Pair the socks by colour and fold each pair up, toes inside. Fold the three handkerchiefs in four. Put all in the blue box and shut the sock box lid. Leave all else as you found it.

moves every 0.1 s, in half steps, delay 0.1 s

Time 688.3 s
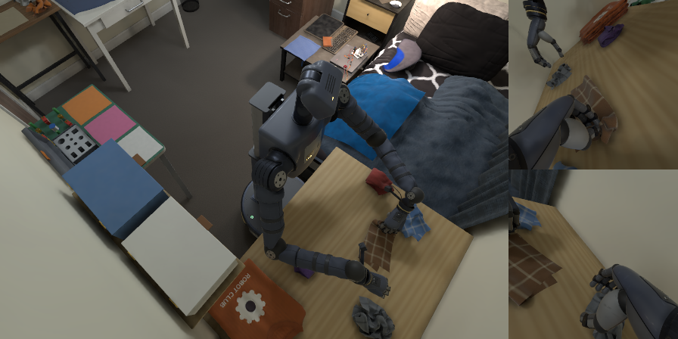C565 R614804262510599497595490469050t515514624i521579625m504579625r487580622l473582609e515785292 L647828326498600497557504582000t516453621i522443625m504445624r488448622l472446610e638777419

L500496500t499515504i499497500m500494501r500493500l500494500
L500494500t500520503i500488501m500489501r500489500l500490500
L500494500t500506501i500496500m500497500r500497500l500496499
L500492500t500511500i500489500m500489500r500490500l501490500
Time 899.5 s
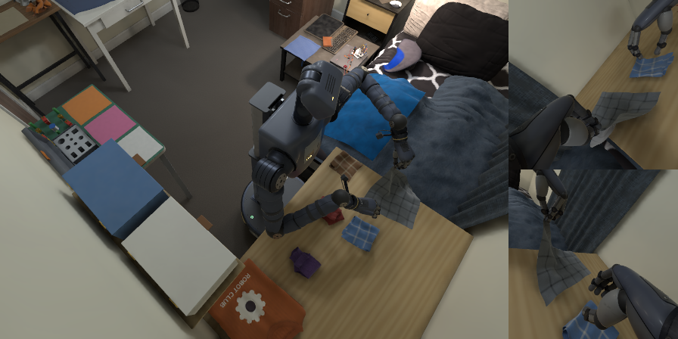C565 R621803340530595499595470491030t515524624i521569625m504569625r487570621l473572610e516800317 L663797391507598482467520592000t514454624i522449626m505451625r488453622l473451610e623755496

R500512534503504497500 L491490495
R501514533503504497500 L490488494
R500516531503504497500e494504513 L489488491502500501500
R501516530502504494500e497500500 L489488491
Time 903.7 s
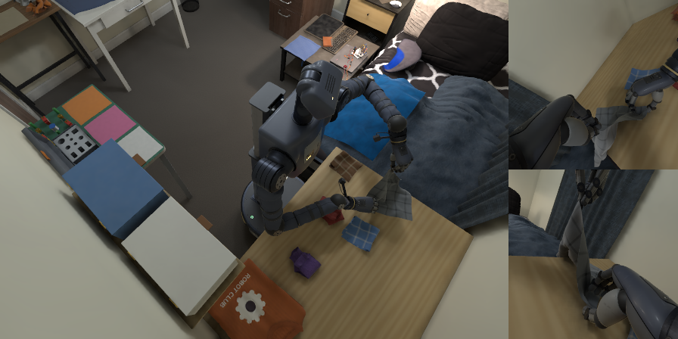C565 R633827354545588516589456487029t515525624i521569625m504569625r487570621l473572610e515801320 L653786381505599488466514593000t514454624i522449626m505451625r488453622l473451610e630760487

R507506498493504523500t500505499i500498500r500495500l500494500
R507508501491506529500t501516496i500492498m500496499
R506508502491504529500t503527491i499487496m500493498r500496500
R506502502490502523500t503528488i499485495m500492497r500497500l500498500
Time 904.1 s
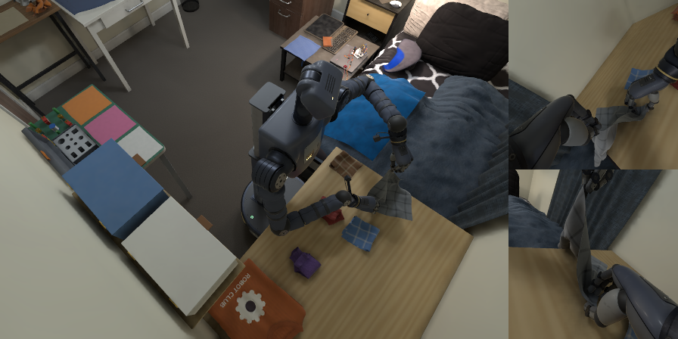C565 R634829354530595510595472486014t516536622i521563624m504566624r487565621l472567610e521800320 L653786381505599488466513593000t514454624i522449626m505451625r488453622l473451610e630760487

R504500501490502521500t502516493i500491497m500494498r500497500l500497500
R500500503490502518500t501507498i500494499m500497500r500497500l500496500
R499500504491502511500t500499501i500497500m500499501r500497500
R496502502495502506500r500497500l500497500
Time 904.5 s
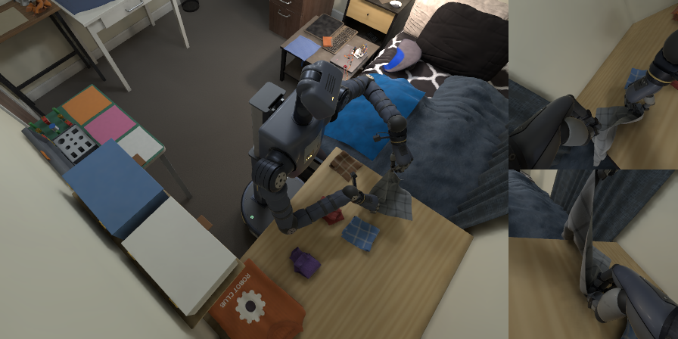C565 R634830354516599503598485486000t517546619i521560623m504561623r487562621l472563610e530799321 L653786381505599488466513593000t514454624i522449626m505451625r488453622l473451610e630760487

R492502501t500501501i500496500m500498500r500497500l500497500
hold
Ri500496499m500498500r500498500
Rt500504499i500495499m500497500r500498500l500498500
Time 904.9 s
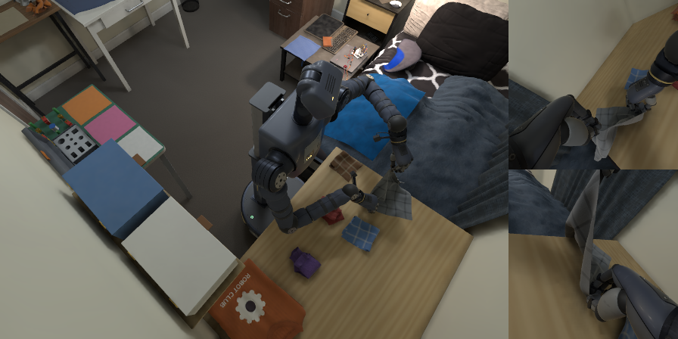C565 R633830354514599501598486486000t516544621i521559624m504560624r487558621l472560610e530799322 L653786381505599488466514593000t514454624i522449626m505451625r488453622l473451610e630760487

R500500500r500498500
Ri500494498m500497499r500498500
Rt500506498i500494498m500497499r500498500l500498500
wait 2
Ri499493498m500497499r500499500
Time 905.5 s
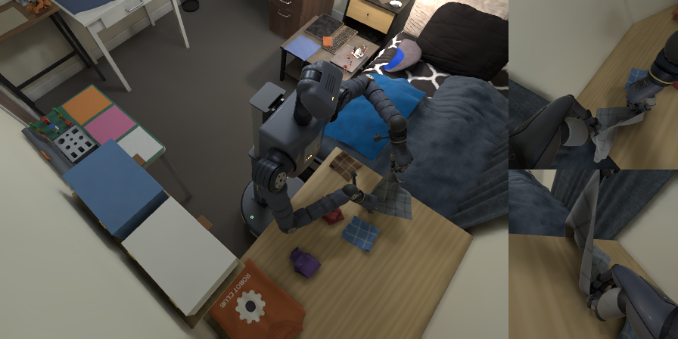C565 R633830354514599501598486486000t517544621i521558625m504558625r487554622l472556610e530799322 L653786381505599488466514593000t514454624i522449626m505451625r488453622l473451610e630760487

hold
L500502500
Rm500497499l500499500 L498510499499500502500
R500498500t500507498 L498520499499500504500
R500496500 L500526497499500504500
R500494500i500492498m500497499r500499500 L500526497498500506500
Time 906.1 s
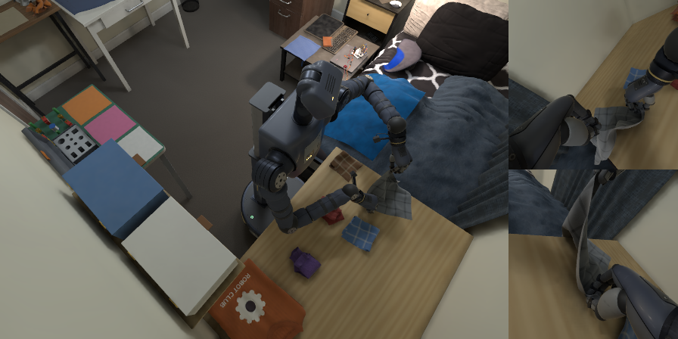C565 R633830354514599501598486486000t516544622i521558625m504558625r487554621l472556610e530799322 L653789381503599487466513593000t514454624i522449626m505451625r488453622l473451610e629761487

R500490500498500499500t500507497 L501522498498502506500
R502486501497500500500t500508497m500496499r500499500l500499500 L506516502496502507500
R503480503494500500500i500492497r500499500e517494496 L510512506497502510500
R506472502492500501500 L516510512497502510500
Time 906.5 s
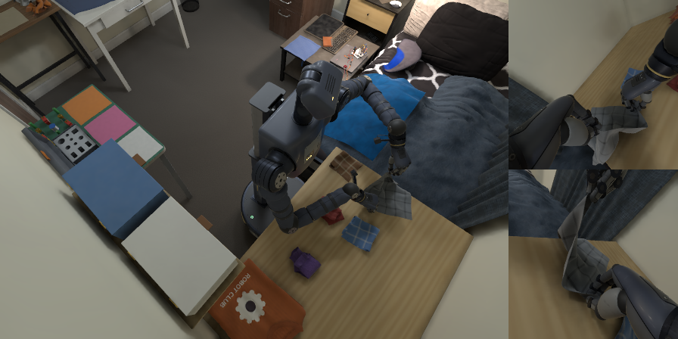C565 R633827354514599499598486486000t516544622i521558626m504557625r487553622l472555610e532798321 L654793381497599485466513593000t514454624i522449626m505451625r488453622l473451610e628762488

R507462501490502502500i499491497r500499500l501499500 L524508515497502510500
R508458499490502502500 L527506518495504512500
R508456499490502502500 L525504517495504512500
R508456499490500502500t501510497m500496499 L524502512495502512500
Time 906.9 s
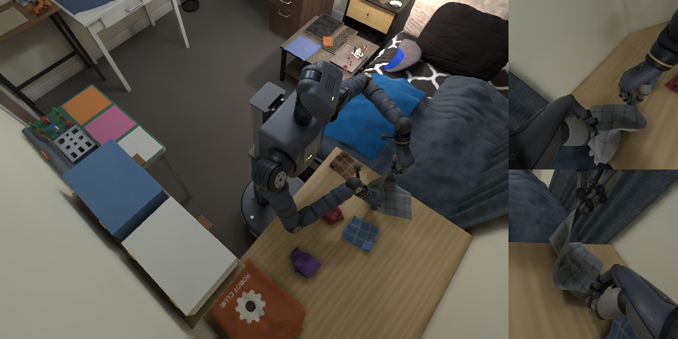C565 R634819354513599493598486486000t516543622i521557626m504556625r487552622l473554610e536797322 L658795384489598482468514594000t514454624i522449626m505451625r488453622l473451610e628760490

R507458498490500502500 L521500510497502510500
R508460497492502503500r500499500 L518500507498504509500
R507462495495502503500t501510496i500490497m501495498l500499500 L516500503499504507500
R507462495495500503500r500499500 L514500502499502507500
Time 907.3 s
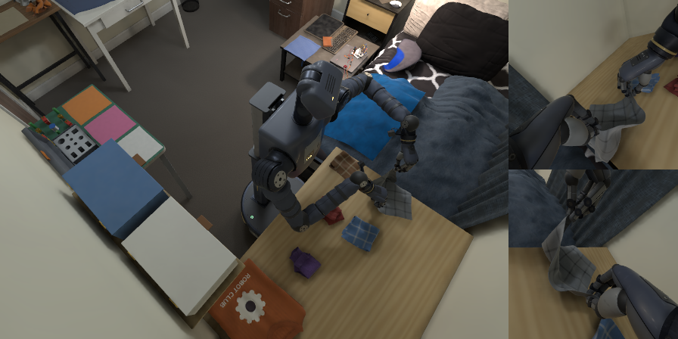C565 R636810353511598486598487486000t516544623i521558626m503556626r487551622l473554610e542795323 L662795386481596480469514594000t514454624i522449626m505451625r488453622l473451610e628759489

R507464495495500503500t501511496r500499500 L513498503498502506500
R507466495493500502500i499490496l500499500 L513498503498502506500
R507468495493500502500e526482491 L511498502498502506500
R507470495496502502500e530474481 L508498499498502506500
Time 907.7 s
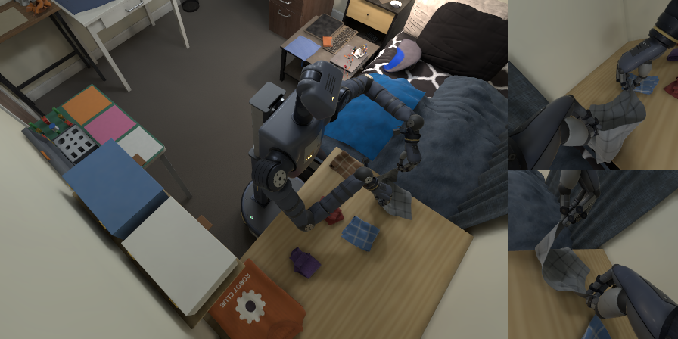C565 R638802352509598482598488487000t516544623i521557626m504555625r487550622l473552610e548792323 L665795387476595479470513594000t514454624i522449626m505451625r488453622l473451610e629760487

R507474495496502502500e527474481 L510496498499502504500
R505478497496500502500e523478483 L507496498499502504500
R504480498497500503500e520480486 L506496500499502504500
R501486498e515484489 L504498498
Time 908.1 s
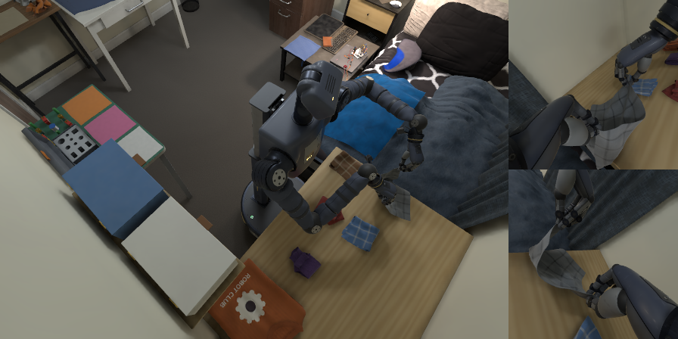C565 R639797351508597479598489486000t516544623i521557626m504555625r487550622l473552610e554787319 L667794387472594478471513595000t514454624i522449626m505451625r488453622l473451610e630762486

R501492498e507492492
hold
hold
hold
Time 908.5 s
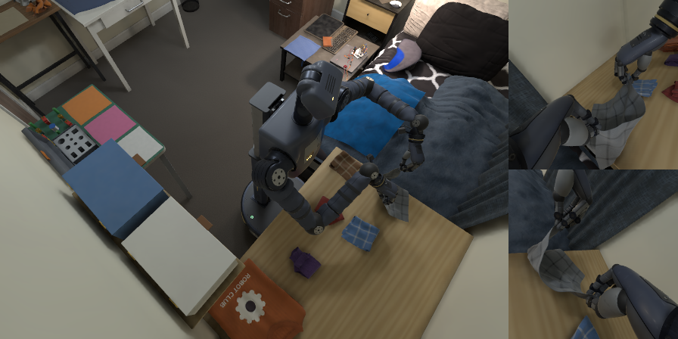C565 R639795351507597478598490486000t516544623i521557626m504555625r487550622l473552610e556784317 L667794386472593478471513595000t514454624i522449626m505451625r488453622l473451610e631762485

hold
hold
R501492496 L501492498
R502484494501502498500 L504484495498498499500
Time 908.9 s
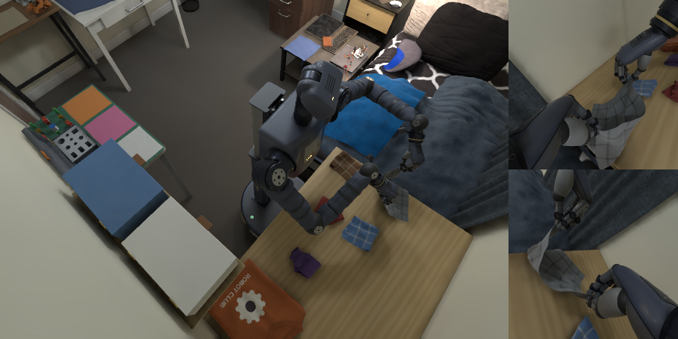C565 R639795351507597478599490486000t516544623i521557626m504555625r487550622l473552610e556784317 L667794386472593478471513595000t514454624i522449626m505451625r488453622l473451610e631762485

R505478491504502495500 L507478495498496499500
R506474490504502495500 L508474494498496499500
R506470487505502497500 L509472492498496499500
R509470487505502497500 L512470489500494497500
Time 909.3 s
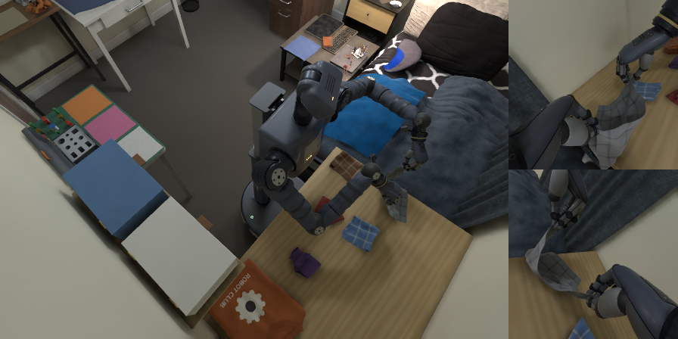C565 R640790349509598481598488484000t516544623i521557626m504555625r487550622l473552610e557783317 L669789385473593476468515594000t514454624i522449626m505451625r488453622l473451610e632761484

R512468484505504497500 L515468489500494497500
R513466482507504495500 L516468487498494499500
R514466480507502495500e511476478 L517468486497494497500
R515468479507502495500e513468466 L517468486498492496500
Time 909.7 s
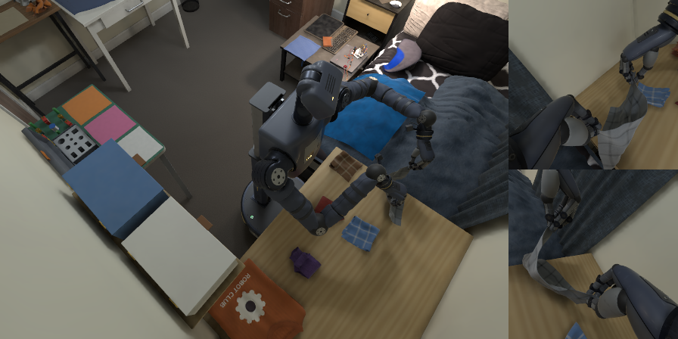C565 R643783346512598485597486481000t516544623i521557626m504555625r487550622l473552610e559781316 L672782382476594475464516592000t514454624i522449626m505451625r488453622l473451610e635760482

R517468477507504495500e512472476 L519468484500492497500
R518470479505504497500 L520470483500494497500
R520470480504502495500 L524472481498494496500
R521472479504502495500 L524472481498494496500
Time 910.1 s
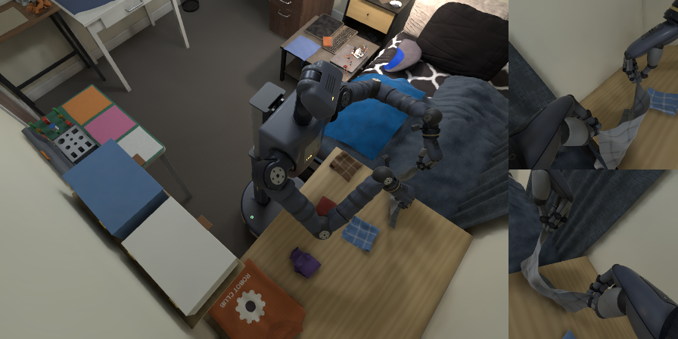C565 R648775341515598490596483478000t516544623i521557626m504555625r487550622l473552610e562775311 L678774378480594472460518590000t514454624i522449626m505451625r488453622l473451610e639759477

R522474477504502495500 L524474481498494496500
R522474477504502495500 L523476480500494497500
R522478477504502495500 L524478481500496497500
R522482477504502495500 L523480483500496497500
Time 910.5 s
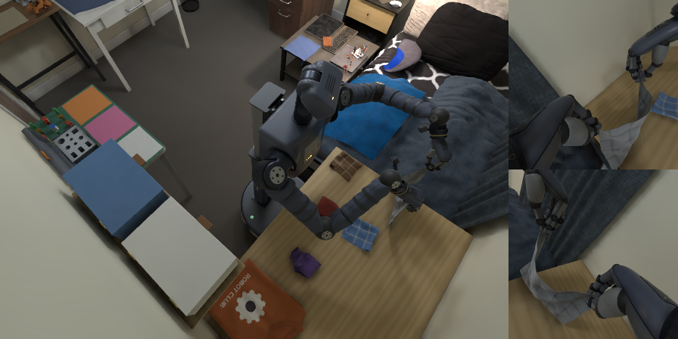C565 R652770336517598492595481476000t516544623i521557626m504555625r487550622l473552610e564772310 L683769374483594472457519588000t514454624i522449626m505451625r488453622l473451610e642759473

R520484480503502497500 L523482483500496497500
R517486483503502497500 L519484484500496497500
R516488485 L516488487500496497500
R513490488 L512490489
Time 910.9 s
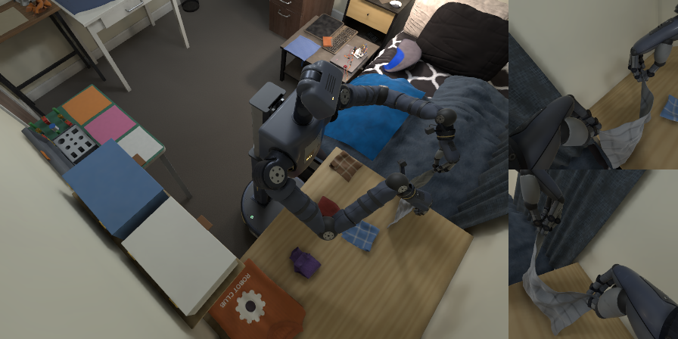C565 R657767332519598494595480475000t516544623i521557626m504555625r487550622l473552610e566769309 L688766371486595471455520587000t514454624i522449626m505451625r488453622l473451610e645758466

R507494492501500498500 L508494494498498499500
R501498498
hold
hold
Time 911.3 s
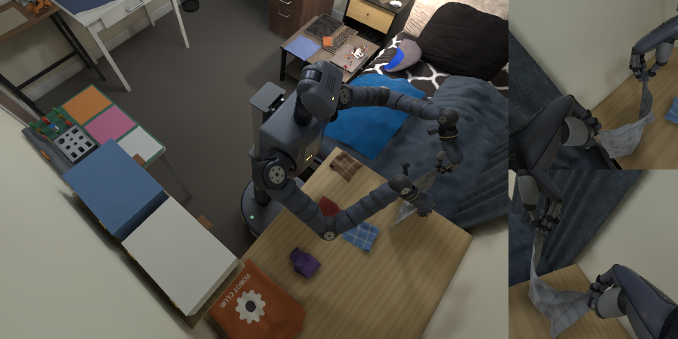C565 R658766331520598495595479475000t516544623i521557626m504555625r487550622l473552610e566769309 L689765370487595470454521586000t514454624i522449626m505451625r488453622l473451610e646758465

hold
hold
hold
hold
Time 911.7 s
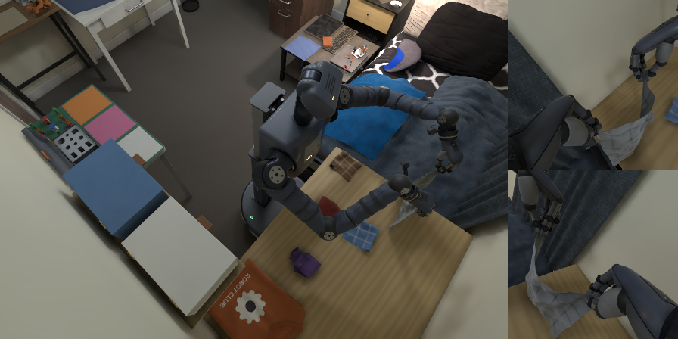C565 R658766331520598495594479475000t516544623i521557626m504555625r487550622l473552610e566769309 L689765370487595470454521586000t514454624i522449626m505451625r488453622l473451610e646758465

hold
hold
hold
hold
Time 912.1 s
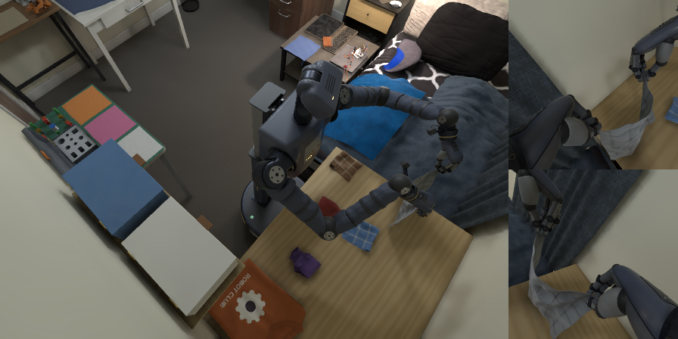C565 R658766331520598495594479475000t516544623i521557626m504555625r487550622l473552610e566769309 L689765370487595470454521586000t514454624i522449626m505451625r488453622l473451610e646758465

hold
hold
hold
R495502503 L495502503
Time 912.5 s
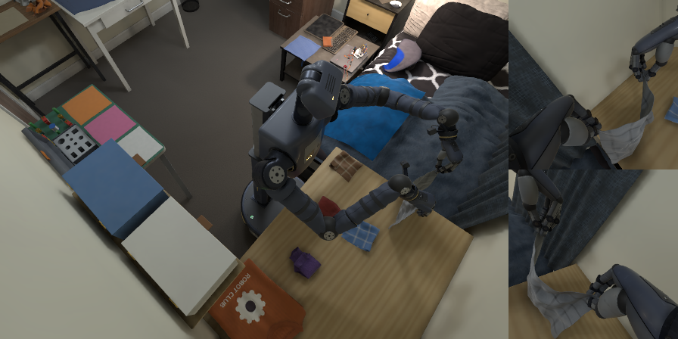C565 R658766331520598495594479475000t516544623i521557626m504555625r487550622l473552610e566769309 L689765370487595470454521586000t514454624i522449626m505451625r488453622l473451610e646758465

R489506506498502499500 L491506508501498498500
R485508508 L488508514500496497500
R484508510498504499500 L487508515498496499500
R481510513 L486510517498496499500
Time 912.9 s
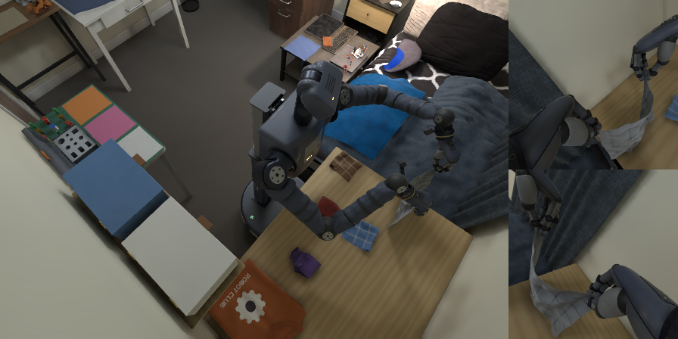C565 R655768333521598494594478473000t516544623i521557626m504555625r487550622l473552610e564771309 L687767372489595470452521585000t514454624i522449626m505451625r488453622l473451610e643758470

R481512513501502498500 L483512517498496499500
R480512514500502497500 L481512516498496499500
R479514516500504497500 L480514517498496499500
R477516515 L480516520498496499500
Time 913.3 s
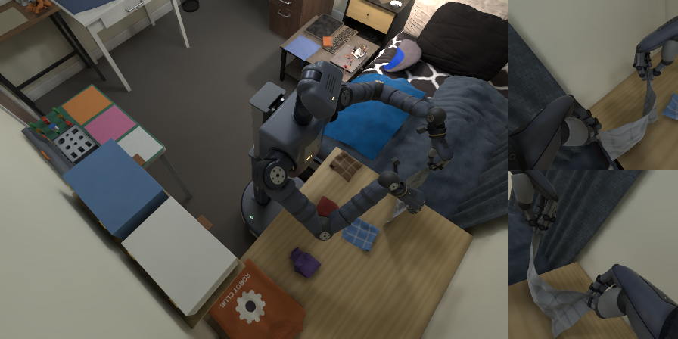C565 R651770336523597493593476471000t516544623i521557626m504555625r487550622l473552610e561775310 L683770376491594468450523583000t514454624i522449626m505451625r488453622l473451610e640758477

R477518515498504499500 L480518520500496497500
R477520517 L479518519500496497500
R477522517500502497500e483516498 L476520519498498499500
R476524516500502497500 L476522519497498497500
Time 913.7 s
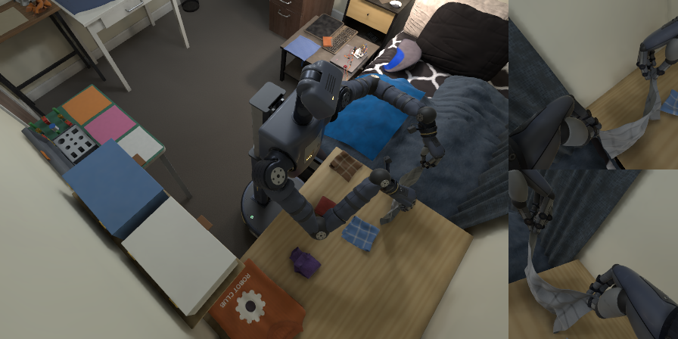C565 R647774339524597492592475469000t516544623i521557626m504555625r487550622l473552610e559778311 L679773380493594468448524582000t514454624i522449626m505451625r488453622l473451610e636757483

R476524516498502499500 L477524520498498496500
R474526518498502499500 L477526520500498497500
R474526518500502497500 L479526519500498497500e478482531
R477528517500502497500 L477526517500498497500
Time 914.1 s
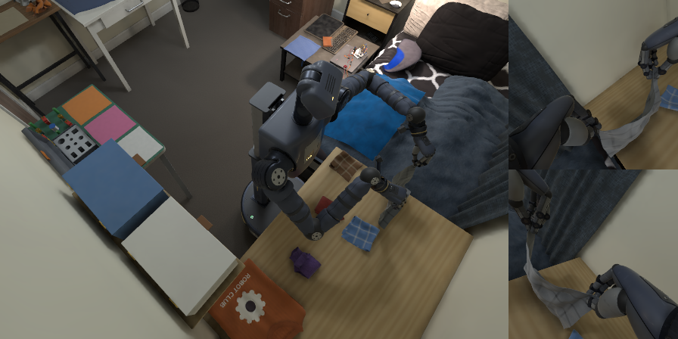C565 R641780343525596491591473468000t516544623i521557626m504555625r487550622l473552610e554782311 L674779384496594466448527581000t514454624i522449626m505451625r488453622l473451610e631754490

R479528516 L477528517498496499500
R479528516498502499500 L477528517498498499500
R479528516 L480528517500498497500
R479528516500500497500 L481528516
